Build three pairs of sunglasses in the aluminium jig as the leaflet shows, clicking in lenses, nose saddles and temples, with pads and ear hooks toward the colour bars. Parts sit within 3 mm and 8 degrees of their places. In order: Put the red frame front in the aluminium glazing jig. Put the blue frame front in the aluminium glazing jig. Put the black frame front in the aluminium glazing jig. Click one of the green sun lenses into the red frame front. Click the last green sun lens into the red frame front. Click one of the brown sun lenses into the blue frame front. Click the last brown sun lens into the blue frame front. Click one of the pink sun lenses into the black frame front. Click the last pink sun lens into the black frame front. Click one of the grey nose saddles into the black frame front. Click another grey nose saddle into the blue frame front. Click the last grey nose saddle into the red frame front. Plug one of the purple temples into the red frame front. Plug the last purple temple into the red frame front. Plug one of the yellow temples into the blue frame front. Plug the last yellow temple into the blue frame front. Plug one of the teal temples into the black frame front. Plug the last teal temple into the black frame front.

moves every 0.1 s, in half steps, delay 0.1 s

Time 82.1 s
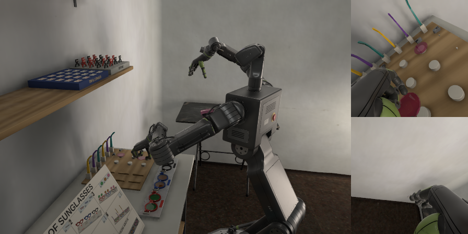C520 R538585668501600499423501563096t515488623i521606624m504606625r487607622l472604602e622570679 L462685579499600501598502482025t516480606i516425608m506456565r490458558l478459552e491631497

L603504479e509508488
L601510478e511516494
L589514481e510518498
L571516485e511522502
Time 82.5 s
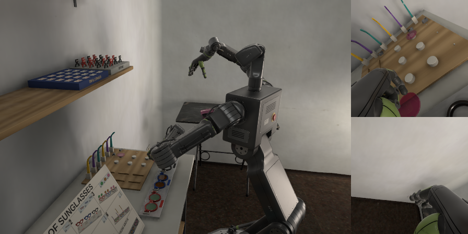C520 R538585668501600499423501563096t515488623i521606624m504606625r487607622l472604602e622570679 L484687575499600501598501482025t516480606i516425608m506456565r490458557l478459552e493633494

L552514490e510520503
L533510492
L516504496
hold
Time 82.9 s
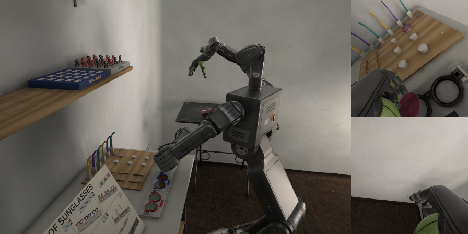C520 R538585668501600499423501563096t515488623i521606624m504606625r487607622l472604602e621570679 L493690572499600501598501482025t516480606i516425608m506456565r490458557l478459552e495637494

hold
L500506500497500503500
L500512500496500508500
L501520497498500507500
